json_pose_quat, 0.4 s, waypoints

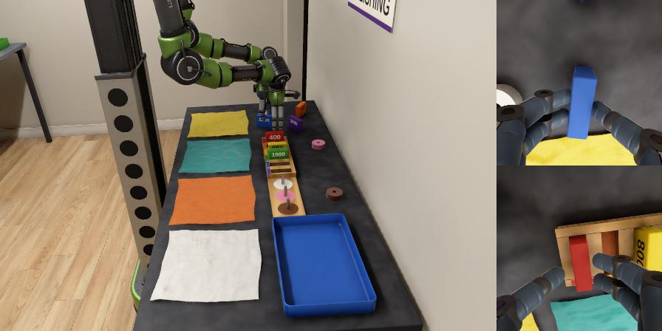R 407 20 94, 0 -2 -100, -4 -100 2, 28, tips 0 -23 146, 12 22 146, -12 21 146. L 373 207 52, 0 0 -100, -30 -95 0, 17, tips 0 19 145, 12 -15 146, -12 -16 146. Base. Camera 274 -1376 737, 1 86 -50, 100 -4 -5
{"right": {"position": [0.407, 0.020, 0.094], "rotation": [0.009, 1.000, -0.019, -0.001], "gripper": 0.028, "thumb": [0.000, -0.023, 0.146], "index": [0.012, 0.022, 0.146], "middle": [-0.012, 0.021, 0.146]}, "left": {"position": [0.373, 0.207, 0.052], "rotation": [0.001, 0.989, -0.151, 0.002], "gripper": 0.017, "thumb": [0.000, 0.019, 0.145], "index": [0.012, -0.015, 0.146], "middle": [-0.012, -0.016, 0.146]}, "base": [0.000, 0.000, 0.000]}

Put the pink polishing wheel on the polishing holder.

{"right": {"position": [0.465, 0.010, 0.115], "rotation": [0.001, 0.988, -0.155, -0.001], "gripper": 0.074, "thumb": [0.000, -0.046, 0.145], "index": [0.012, 0.045, 0.147], "middle": [-0.012, 0.045, 0.147]}, "left": {"gripper": 0.002, "thumb": [0.000, 0.008, 0.141], "index": [0.012, -0.005, 0.143], "middle": [-0.012, -0.006, 0.142]}}
